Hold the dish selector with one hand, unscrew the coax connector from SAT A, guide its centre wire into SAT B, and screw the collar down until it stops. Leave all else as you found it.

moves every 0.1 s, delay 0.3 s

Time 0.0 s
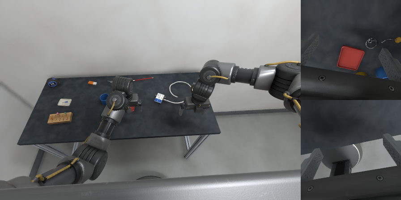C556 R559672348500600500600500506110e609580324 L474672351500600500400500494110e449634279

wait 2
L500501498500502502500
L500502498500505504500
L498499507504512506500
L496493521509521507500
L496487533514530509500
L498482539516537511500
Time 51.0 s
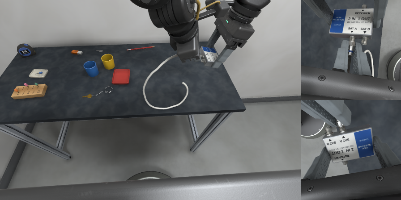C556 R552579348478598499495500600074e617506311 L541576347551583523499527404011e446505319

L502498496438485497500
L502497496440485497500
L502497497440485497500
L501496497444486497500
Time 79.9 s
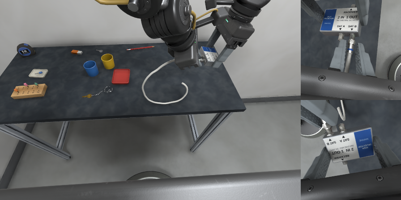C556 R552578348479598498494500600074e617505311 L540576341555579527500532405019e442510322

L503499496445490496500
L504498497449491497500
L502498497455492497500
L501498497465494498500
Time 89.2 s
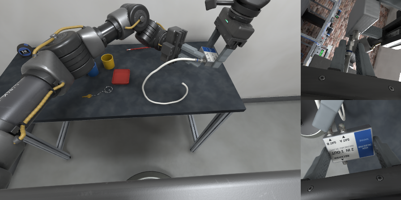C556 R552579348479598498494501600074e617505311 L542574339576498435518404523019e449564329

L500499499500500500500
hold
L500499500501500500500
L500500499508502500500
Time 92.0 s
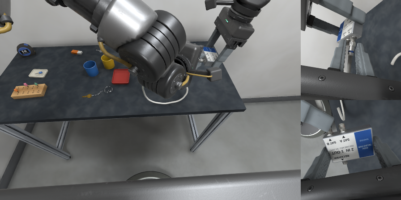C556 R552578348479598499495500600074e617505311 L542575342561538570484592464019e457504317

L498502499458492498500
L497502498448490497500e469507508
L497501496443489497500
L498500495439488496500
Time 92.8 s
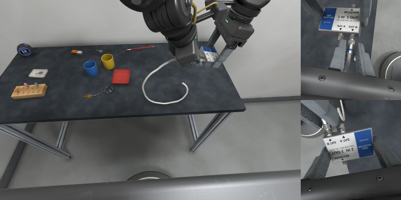C556 R552578348479598499495500600074e617505311 L541576341555583511504511401019e441513323

R500499499 L504498496438488497500
L503497497439489497500
L502497497439489496500
L501498498444489496500
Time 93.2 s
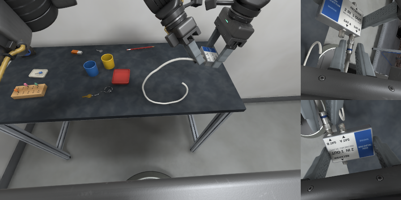C556 R552578348479598499495500600074e617505311 L541576340563564455518432429019e447533329

L500498499450490497500
L500498499461493498500
L500499499473495498482
L501499499485497499500
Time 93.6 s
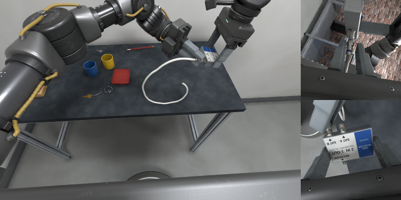C556 R552578348479598499495500600074e617505311 L542574339574513434519402502019e448559330

hold
hold
L500500499502501500500
L500500499509502500500
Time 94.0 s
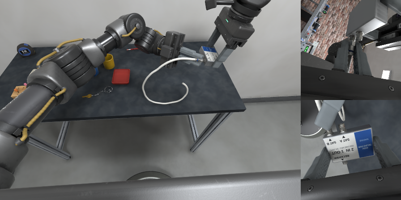C556 R552578348479598499495500600074e617505311 L542574339578489438516408536011e447571328

L500500499518504501500
L500501499531506502500
L500502499542508502500
L500503499552510502500
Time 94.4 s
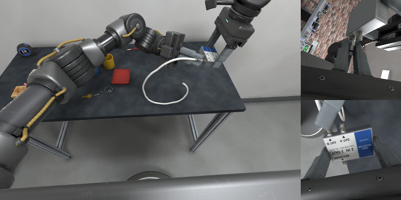C556 R552578348479598499495500600074e617505311 L542574339577492437517407532011e448569329

R500500500500500500500 L500503500557511503500
R499500500 L499503501560512503500e490439494
L499502502561512503500
L499502503561512503500
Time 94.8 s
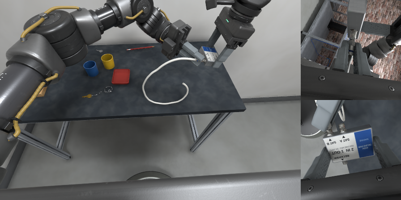C556 R553578348478598498494500600074e617505311 L542575339570530435520405478011e449547330

L499500503561512503500
L499500504561513503500
L500499504561513503500
L500498504560512503500
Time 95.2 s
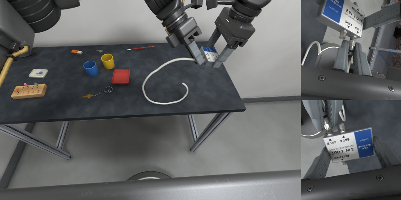C556 R553578348478597498494501600074e617506311 L542576340559576471514455412011e444523327

L500497503560512503500
L501496502555511503500
L501496502548510503500
L501497501537508503500
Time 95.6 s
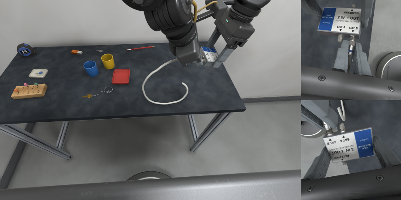C556 R552578348478598498494501600074e617505311 L541576342555575537496547412011e445505319

L501498501526505502500
L501498500514503501500
hold
hold
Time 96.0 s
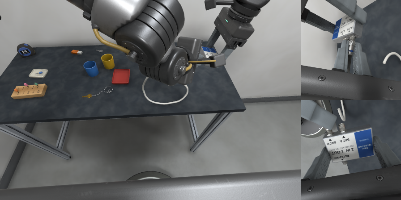C556 R552578348479598498494501600074e617505311 L541575343560543568485589456011e455504317

hold
L500500500500500499510
L501500500500500499508
hold
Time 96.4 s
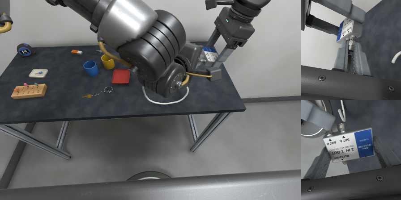C556 R552578348478598498494501600074e617505311 L541575343560538570483592464011e457504317

hold
L500500500498499500500
L500501500491498500500
L500501500483497500500
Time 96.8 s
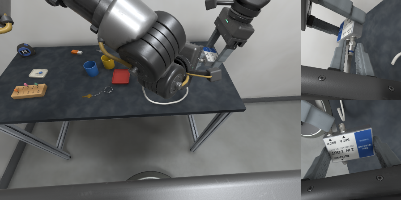C556 R552578348479598499495500600074e617505311 L542575343561538570483592465019e457505317

L499501500470494499500e476495502
L498502499459492498500
L497501498449490497500
L496501497443489497500
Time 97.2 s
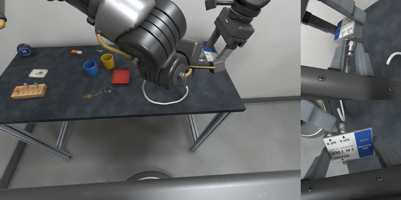C556 R552578348478598499495500600074e617505311 L542575343559548565485586450019e454504317

L497501496439488497500
L499501495438487497500
L501500495437487497500
L502499496438488497500
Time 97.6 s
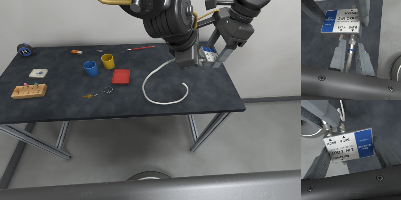C556 R552578348479598499495500600074e617505311 L541576342554580527498533406019e443507320

L503499496438488496500
L504499496438488496500
L503498496438488497500
L502497497439488497500
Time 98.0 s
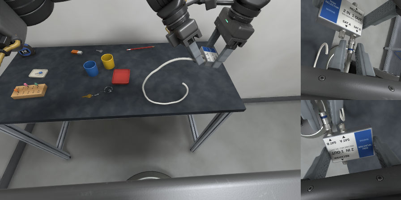C556 R552578348479598499495500600074e617505311 L541575340560570461516441421019e446527327

L501497497443489497500
L500498498449490497500
L500498499460492498500
L500499500472494498482
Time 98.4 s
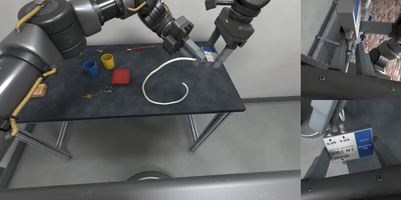C556 R552578348478598499495500600074e617505311 L542574340570527434521404483019e451544330

L500499499484497499500
hold
hold
hold
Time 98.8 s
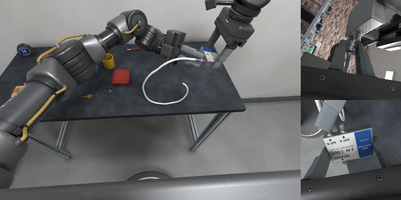C556 R552578348479598499495500600074e617505311 L542574340578490438517408535018e449570328

hold
L500499500501500500500
L500500499508502500500
L500500499517503500500
L500501499530506501500
L500502499541508502500
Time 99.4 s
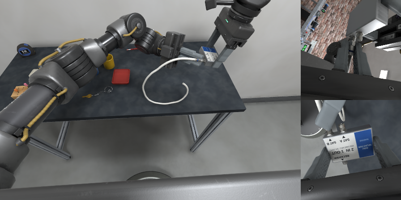C556 R552578348478598498495500600074e617505311 L542574340577490437517408535011e449568329

L500502499551510503500
L500503500557511503500
L499503501559512503500
L499503502561513503500
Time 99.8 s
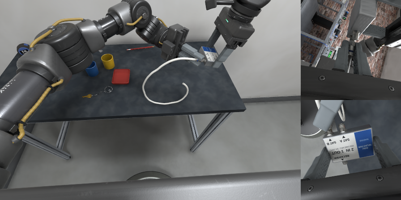C556 R552578348478598498494501600074e617506311 L542575339571522433520403490011e450547330

L499502503561513503500
L499501503561513503500e486453486
L500500504561513503500
L500499504561513503500
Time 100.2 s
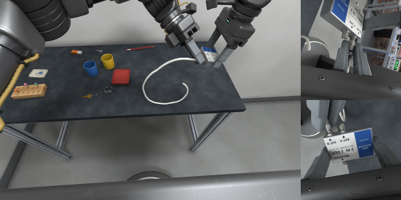C556 R553578348478597498494501600074e617506311 L542576340559571462516444419011e445523326

L500498504561513503500
L500497503560513503500
L501497503555512503500
L501497502549511503500
